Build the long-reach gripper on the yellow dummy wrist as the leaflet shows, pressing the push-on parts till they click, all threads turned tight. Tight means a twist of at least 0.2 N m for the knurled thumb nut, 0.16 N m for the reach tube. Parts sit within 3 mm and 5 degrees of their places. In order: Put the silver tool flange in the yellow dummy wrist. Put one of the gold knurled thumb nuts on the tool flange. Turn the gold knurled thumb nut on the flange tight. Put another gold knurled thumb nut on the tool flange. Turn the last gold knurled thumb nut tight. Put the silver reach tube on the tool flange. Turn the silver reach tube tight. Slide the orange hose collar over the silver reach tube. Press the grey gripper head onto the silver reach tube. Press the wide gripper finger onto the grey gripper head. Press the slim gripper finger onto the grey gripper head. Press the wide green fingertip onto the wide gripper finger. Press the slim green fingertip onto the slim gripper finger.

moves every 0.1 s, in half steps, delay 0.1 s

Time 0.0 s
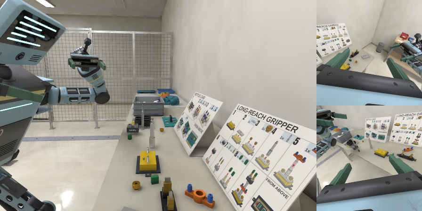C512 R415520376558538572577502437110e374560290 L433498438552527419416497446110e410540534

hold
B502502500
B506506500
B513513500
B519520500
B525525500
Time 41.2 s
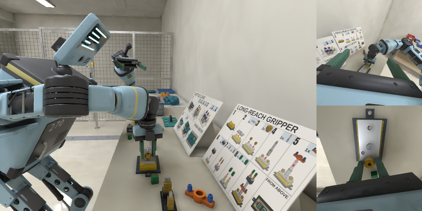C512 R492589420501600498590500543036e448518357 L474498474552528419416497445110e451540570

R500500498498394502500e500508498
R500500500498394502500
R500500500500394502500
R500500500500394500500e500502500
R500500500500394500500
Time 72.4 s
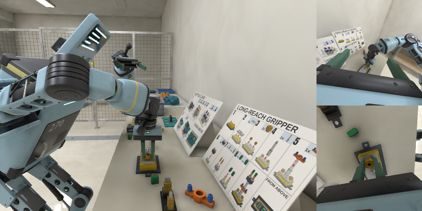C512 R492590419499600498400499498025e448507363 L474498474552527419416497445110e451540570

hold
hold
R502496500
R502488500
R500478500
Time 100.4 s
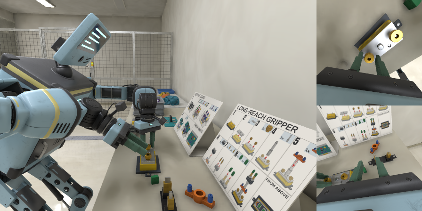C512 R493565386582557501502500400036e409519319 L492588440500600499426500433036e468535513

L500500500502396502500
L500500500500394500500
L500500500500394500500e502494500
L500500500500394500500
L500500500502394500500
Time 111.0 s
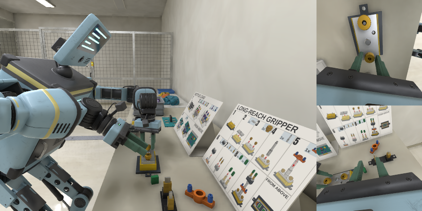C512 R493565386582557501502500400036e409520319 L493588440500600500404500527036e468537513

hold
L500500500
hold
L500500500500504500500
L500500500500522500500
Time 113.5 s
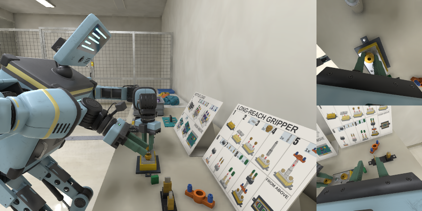C512 R493565386582557501502500400036e409519319 L492589440500600500571500430025e468536513

L502500500498606500500
L502500500498606500500
L502500500498606500500
L500500500498606500500
L500500500498606500500
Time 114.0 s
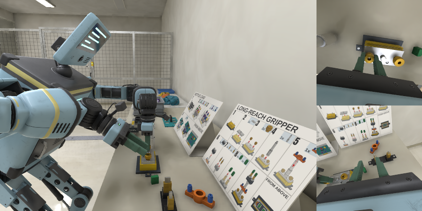C512 R493565386582557501502500400036e409519319 L492589440500600500491500400025e468535513

L500500500498606502500
L502500500498604502500
L502500500498586500500
L500500500498562500500
L500500500498532500500
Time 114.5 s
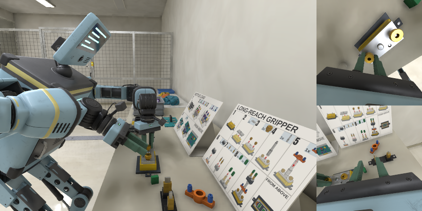C512 R493565386582557502502500400036e409519319 L492589440500600500418500443025e468535513

hold
hold
L500500500500500502512
hold
hold
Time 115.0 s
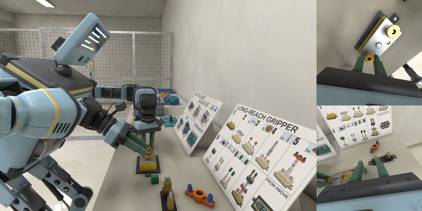C512 R493565386582557501502500400036e409519319 L492589440500600500413500451034e468535513

hold
L500500500500496500500
L500500500500478500500
L500500500500456500500
L500500500500428500500
L500500500500406500500
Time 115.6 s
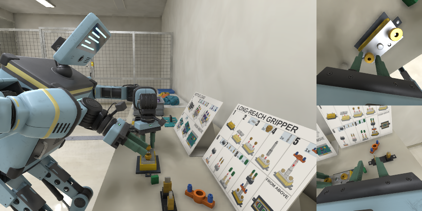C512 R493565386582557501502500400036e409519319 L492589440499600500426499432037e468535513

L500500500502396500500
L500500500502394500500
L500500498500394500500
L500500500500394500500
L500500500500394500500
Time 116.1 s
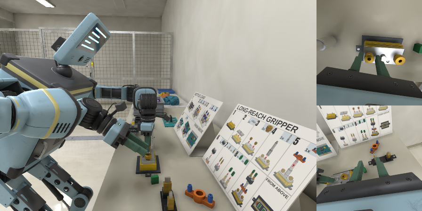C512 R493565386582557501502500400036e409519319 L492589440499600500503500400037e468536513

L500498500502394500500
L500498500502394500500e500494500
L500500500500394500500
L500500500500394500500
L500500500500394500500
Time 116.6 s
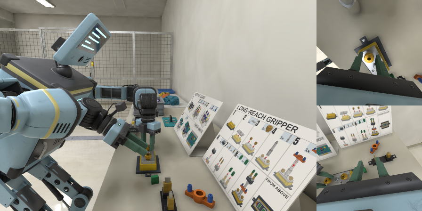C512 R493565386582557501502500400036e409519319 L492589440500600500585500447037e468535513

L500500500502394500500
L500500500502394500500
L500500500500394500500
L500500500500394500500
L500500500500394500500
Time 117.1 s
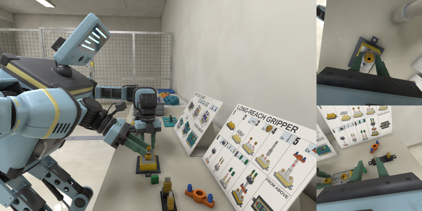C512 R493565386582557501502500400036e409519319 L492589440500600500591501541037e468536513

L500500500502394500500
L500500500502394500500
L500500500500394500500
L500500500500394500500
L500500500500394500500e500498502
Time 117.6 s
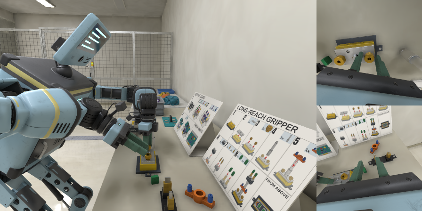C512 R493565386582557501502500400036e409519319 L492589440500600499506501600037e468537513

L500500500502394500500
L500500500502394500500
L500502500500394500500
L500500500500398500500
R500500500 L500500500500416502500
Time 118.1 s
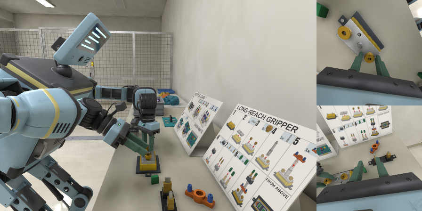C512 R493565386582557501502500400036e409519319 L492589440500600500427500568037e468537513

L500500500500438500500
L500500500500466500500
hold
hold
L500500500502500500464
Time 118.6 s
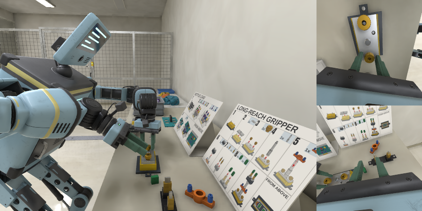C512 R493565386582557502502500400036e409519319 L493589440500600499404500527037e468538513

hold
hold
hold
L500500500498504500500
L500500500498524500500
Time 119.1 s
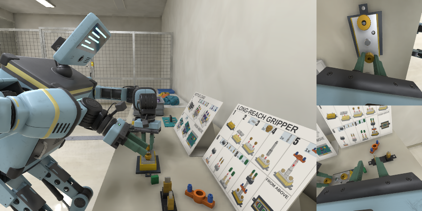C512 R493565386582557501502500400036e409519319 L492589440500600500404500527025e468538513

L500500500500548500500
L500500500500576500500
L500500500498596500500
L500500500498606500500
L500500500498608500500
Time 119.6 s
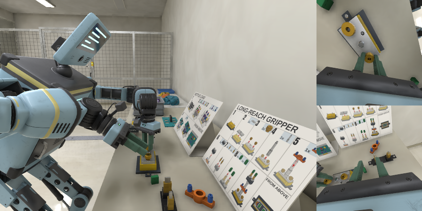C512 R493565386582557501502500400036e409519319 L492589440500600500430500572025e468537513

L500500500498610500500
L500500500498610500500
L500500500498610500500
L500500500498610500500
L500500500498610502500
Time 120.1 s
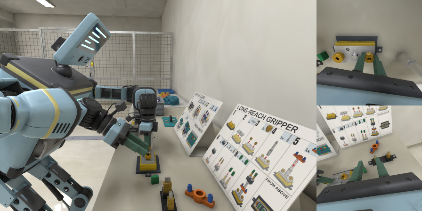C512 R493565386582557501502500400036e409519319 L492589440500600500533500594025e468537513

L500500500498608502500
L500500500498608502500
L500500500498610502500
L500500500498610502500
L500500500498610502500
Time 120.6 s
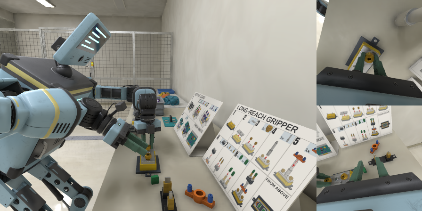C512 R493565386582557501502500400036e409519319 L492589440500600500595500532025e468536513

L500500500498610502500
L500500500498608502500
L500500500498608502500
L500500500500610502500
L500500500500610502500
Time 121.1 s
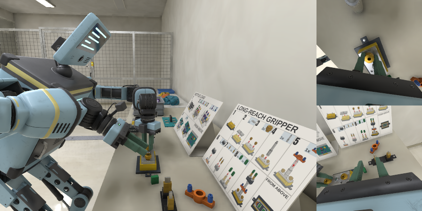C512 R493565386582557502502500400036e409519319 L492589440500600500577500437025e468536513

L500500500500610502500
L500500500500610502500
L500500500498606502500
L500500500498588500500
L500500500500568500500
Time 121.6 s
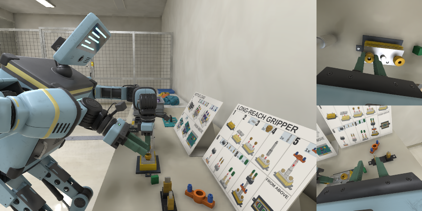C512 R493565386582557502502500400036e409519319 L493589440500600500482499402025e468536513

L500500500500546500500
L500500500500532500500
L500500500500526500500
L500500500500522500500
L500500500500514500500
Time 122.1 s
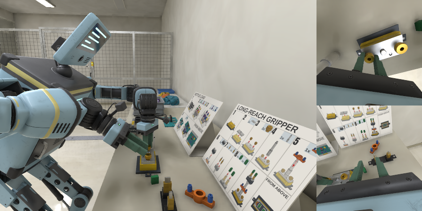C512 R493565386582557501502500400036e409519319 L493589440500600500451500413027e468536513

hold
hold
L500500500500500500510
hold
hold
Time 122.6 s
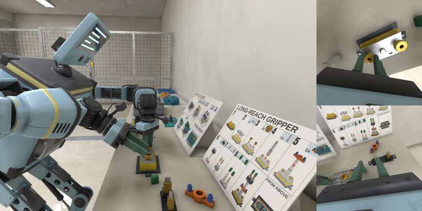C512 R493565386582557501502500400036e409519319 L493589440500600500446500416036e468536513

hold
hold
L500494500
L500486500
L500474500
L500468500
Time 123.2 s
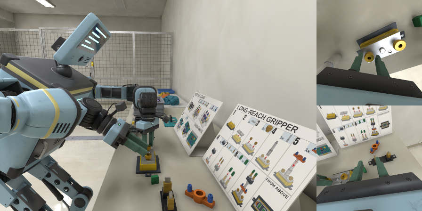C512 R493565386582557501502500400036e409519319 L493587440500600500446500416036e468535513

L500472500
L500480500
L500490500
hold
L500500500
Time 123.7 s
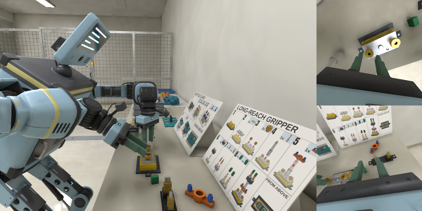C512 R493565386582557501502500400036e409519319 L493581440500600500446500416036e468532513

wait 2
L500498502500496500500
L501494504500490500503
L501490508500482500500
L500486510500474500500
L500482510500468500500
L502480511500464500504e500482512
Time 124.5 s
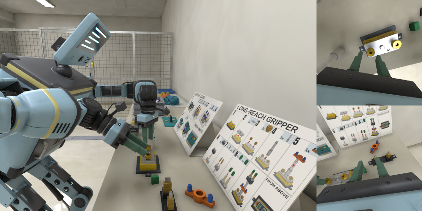C512 R493565386582557502502500400036e409519319 L493579442500600500460500408039e468530515

L502480513500464500500
L500480514500464500500
L502478513500462500500
L502480513500462500504
L500482512500464500500
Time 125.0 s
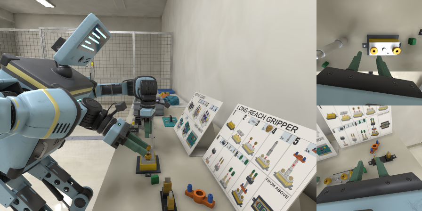C512 R493565386582557502502500400036e409520319 L493574445500600499490499401043e468527517

L500482512500464500500
L502482513500464500500
L502486513502464500500
L500490512502464500500
L500492510500464500503
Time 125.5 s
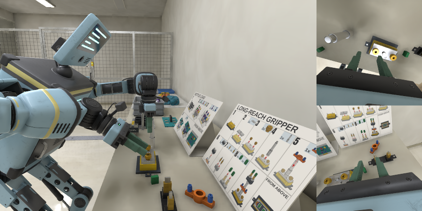C512 R493565386582557501502500400036e409520319 L493569448500600500527500404047e468524521

L502494511500464500500
L502494513500464500500
L500494512500464500500
L500494510500464500500
L500494510500464500500
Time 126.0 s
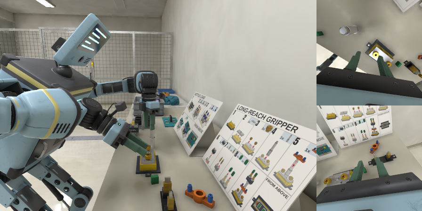C512 R493565386582557502502500400036e409520319 L493568451500600500555500416050e468523523

L502494513500462500503
L502494513500462500500
L500494510500464500500
L500494510500464500500
L502494511500464500500
